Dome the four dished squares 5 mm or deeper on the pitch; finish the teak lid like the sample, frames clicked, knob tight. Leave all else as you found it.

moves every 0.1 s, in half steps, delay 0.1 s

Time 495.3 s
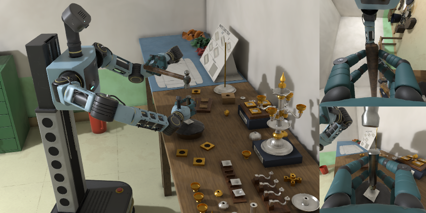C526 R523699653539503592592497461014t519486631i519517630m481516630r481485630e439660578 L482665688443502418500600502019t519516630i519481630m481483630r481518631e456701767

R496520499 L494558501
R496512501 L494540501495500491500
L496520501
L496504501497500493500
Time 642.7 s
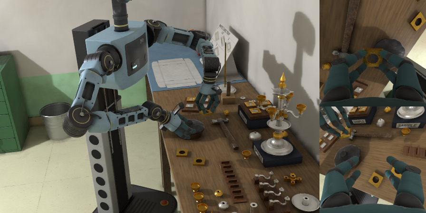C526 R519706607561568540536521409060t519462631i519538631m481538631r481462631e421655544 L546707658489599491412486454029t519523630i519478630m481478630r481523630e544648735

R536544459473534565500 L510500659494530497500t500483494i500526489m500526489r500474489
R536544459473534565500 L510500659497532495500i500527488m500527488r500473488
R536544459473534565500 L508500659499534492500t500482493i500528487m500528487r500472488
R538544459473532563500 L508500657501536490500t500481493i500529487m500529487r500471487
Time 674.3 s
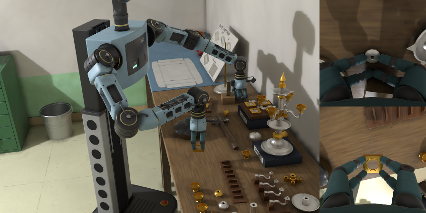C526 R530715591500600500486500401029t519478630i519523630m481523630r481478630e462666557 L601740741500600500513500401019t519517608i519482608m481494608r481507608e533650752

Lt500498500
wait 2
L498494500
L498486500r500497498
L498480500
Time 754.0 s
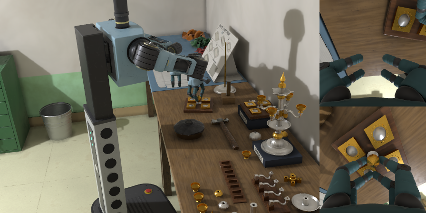C526 R539726728501600500438500421020t518483630i519519631m481505626r481495626e533653653 L513720755500600500499500400034t519525610i519475609m481475610r481525610e447649790

R510500503502580502500
R513502506500610502500e488504512
R514502504500618500500e490502515
R514500502500620500500
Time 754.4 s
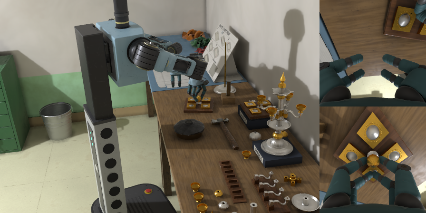C526 R540726729500600500415500448020t518483630i519519631m481505626r481495626e532654654 L513720755500600500499500400034t519525610i519475609m481475610r481525610e447649790

R514500500500622498500
R515500496500622500500
R513500494500622500500
R512500490502620500500
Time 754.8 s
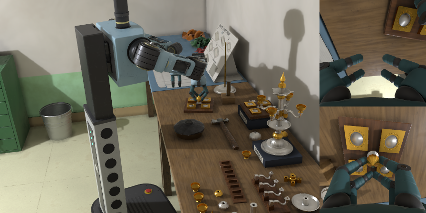C526 R543726729500600500400500507019t518483630i519518631m481505626r481495626e531655655 L513720755500600500499500400034t519525610i519475609m481475610r481525610e447649790

R512500488500620500500t501529485i499456468
R510500485500620498500i499456468
R506500483500622500500i499456468e504508488
R505500482500622500500i499456468
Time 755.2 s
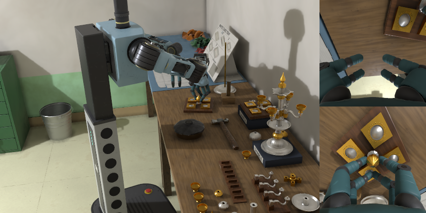C526 R546726728500600500435500576019t518483630i519518631m481505626r481495626e531657653 L513720755500600500499500400034t519525610i519475609m481475610r481525610e447649790

R501500482500622500500i499456468
R499500482500622500500i499456468
R495500481500622500500i499456468
R493500481500622500500i499456468
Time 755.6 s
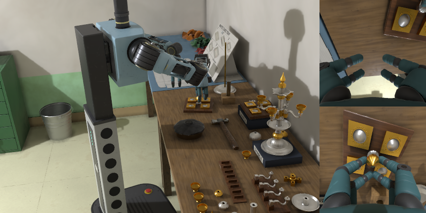C526 R546727725500600500500500600019t518483630i519518631m481505626r481495626e531659650 L513720755500600500499500400034t519525610i519475609m481475610r481525610e447649790

R490500482500620500500i499456468
R488500484500620500500i498456468
R486500488500622500500i498456467e492520489
R485500490500622500500i498456467
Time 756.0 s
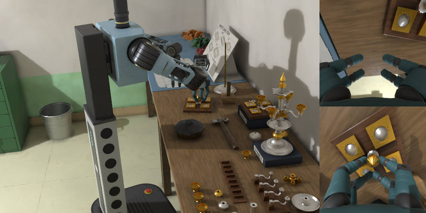C526 R545727722500600500565500576019t518483630i519518631m481505626r481495626e530664647 L513720755500600500499500400034t519525610i519475609m481475610r481525610e447649790

R483500494500622500500i498456467
R482500495500622500500i498456468
R482500497500622500500i498456468
R484500502500622500500i498456468
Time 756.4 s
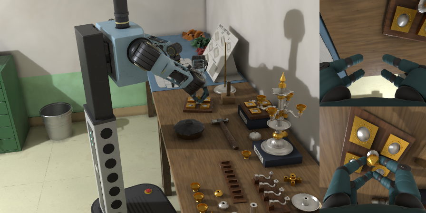C526 R542727721500600500599500515019t518483630i519518631m481505626r481495626e528668645 L513720755500600500499500400034t519525610i519475609m481475610r481525610e447649790

R483500504500620500500i498456468
R485500506500620500500i498456467e474516512
R487500508502622500500i498456467e474514514
R488500510502622500500i498456467e473512518
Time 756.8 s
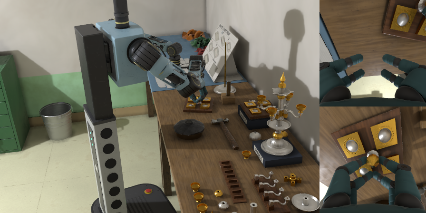C526 R540727722500600500585500447019t518483630i519518631m481505626r481495626e523672647 L513720755500600500499500400034t519525610i519475609m481475610r481525610e447649790

R490500511500622500500i498456467e469510522
R494500513500620500500i498456467e470508526
R496500512500614500500i498456467e472506524
R497500508500582500500i498456468
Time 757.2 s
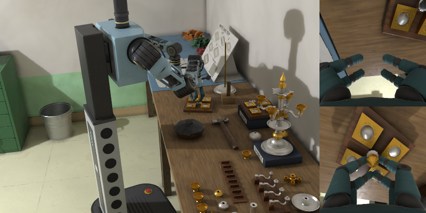C526 R538727724500600500530500405019t519482630i519518631m481505626r481495626e518674650 L513720755500600500499500400034t519525610i519475609m481475610r481525610e447649790

Ri498456468
R498500498500516500500i498456468
Ri498456468
Ri498456468
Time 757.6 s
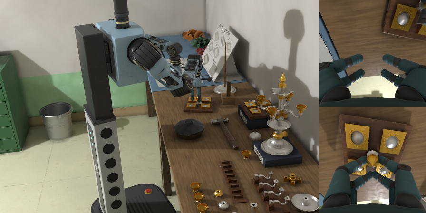C526 R538727726500600500494500400019t519482630i519518631m481505626r481495626e516674652 L513720755500600500499500400034t519525610i519475609m481475610r481525610e447649790

Ri498456467
R499498496t500516494i499474488m500485491r500515491
R499494496t500501500i500500501m500499500r500499500
R499492496t500498500i500502500m500502500r500498500
Rt500497500i500504500m500504500r500496500
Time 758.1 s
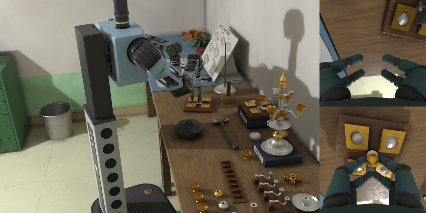C526 R538726726500600500494500400023t519480631i519519632m481506627r481493627e516674652 L513720755500600500499500400034t519525610i519475609m481475610r481525610e447649790

Rt500494499i500506499m500511501r500490501
Rt500494499i500506499m500514503r500487503
R499498496500476500500t500496500i500503500m500513504r500487504
R499498490500432500500t500500501m500510503r500491503
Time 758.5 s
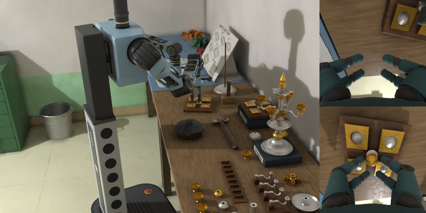C526 R538726725500600500494500400035t519474630i519525631m481516628r481483628e516674652 L513720755500600500499500400034t519525610i519475609m481475610r481525610e447649790

R503498482500390500500r500494502
R507498479502368500500m500504501
R509498479502360500500e540482475
R513498482500360500500e541476480
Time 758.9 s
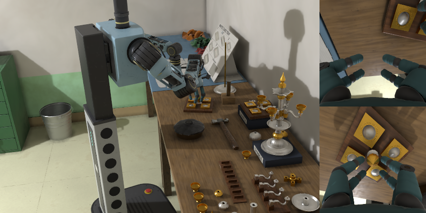C526 R539726723500600500552500415034t519475631i519525631m481524631r481476631e519674649 L513720755500600500499500400034t519525610i519475609m481475610r481525610e447649790

R514500484500360500500r500499500
R518500488500360500500
R517498492500358500500
R519498497500358500500
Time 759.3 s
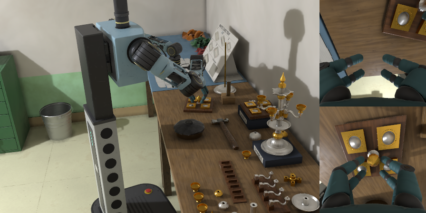C526 R541726721500600500598500481034t519475631i519525631m481525631r481475631e526670646 L513720755500600500499500400034t519525610i519475609m481475610r481525610e447649790

R518498501500358500500
R518500505500360500500
R517498508500360500500e518466517
R514498512500360500500e515466520
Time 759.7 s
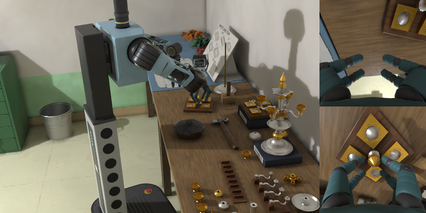C526 R544726722500600500581500559034t519475631i519525631m481525631r481475631e529665646 L513720755500600500499500400034t519525610i519475609m481475610r481525610e447649790

R510498514500358500500e511466522
R506498517500358500500
R501498518500358500500
R497498518500358500500
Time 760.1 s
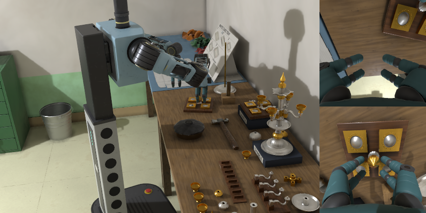C526 R546726725500600500511500599034t519475631i519525631m481525631r481475631e532660649 L513720755500600500499500400034t519525610i519475609m481475610r481525610e447649790

R494498515502358500500
R490498515502360500500
R488498512502360500500
R484498510500360498500
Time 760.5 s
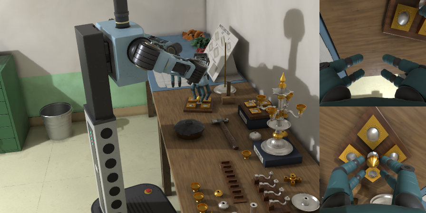C526 R545726728500600500435499576034t519475631i519525631m481525631r481475631e531657653 L513720755500600500499500400034t519525610i519475609m481475610r481525610e447649790

R481498507500358498500e502484512
R479498503500358498500e505484507
R480498499500358500500e505486505
R479498493500360500500e508490501
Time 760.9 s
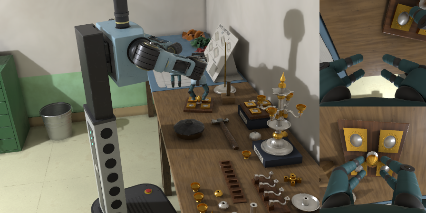C526 R542726729500600500400500503034t519475631i519525631m481525631r481475631e531655655 L513720755500600500499500400034t519525610i519475609m481475610r481525610e447649790

R481498489500360500500
R482498487500360500500
R484500484500358500500
R486498482500358500500
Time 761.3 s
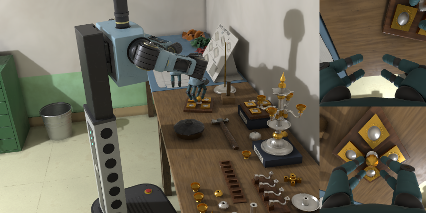C526 R539726728500600500430500429034t519475631i519525631m481525631r481475631e533653654 L513720755500600500499500400034t519525610i519475609m481475610r481525610e447649790

R490500482500384500500
R496498487500428500500
R497500493500468500500
hold
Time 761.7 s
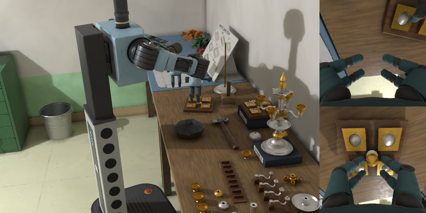C526 R538726726500600500484500401034t519475631i519525631m481525631r481475631e535652651 L513720755500600500499500400034t519525610i519475609m481475610r481525610e447649790

hold
hold
R498498498t500507500i500494500m500494500r500506500
Rt500513500i500488500m500488500r500512500
R498496500i500488500m500488500r500512500
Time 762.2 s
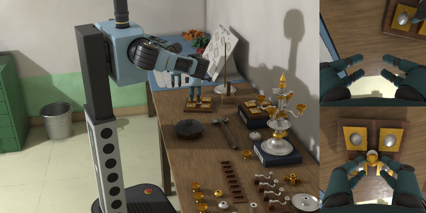C526 R538726726500600500486500401032t519476631i519524631m481524631r481476631e535652651 L513720755500600500499500400034t519525610i519475609m481475610r481525610e447649790

Rt500507497i500488496m500489496r500511496
Rt500520489i500469483m500474485r500526485
Rt500530480i500455466m500463471r500537471
R498498498t500531480i500455465
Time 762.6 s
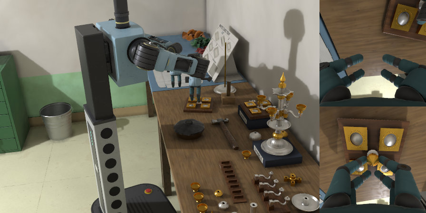C526 R538726726500600500485500401021t519481631i519519632m481507627r481492627e535652651 L513720755500600500499500400034t519525610i519475609m481475610r481525610e447649790

Rt500532480i500455464m500470475
Rt500532481r500529476
hold
Ri500455464
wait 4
R498492498
hold
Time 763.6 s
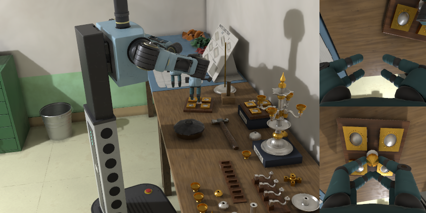C526 R538726726500600500486500401020t518482630i519518631m481505625r481495625e535652652 L513720755500600500499500400034t519525610i519475609m481475610r481525610e447649791

hold
hold
R502496502502540500500
R503498508500580500500e490500513
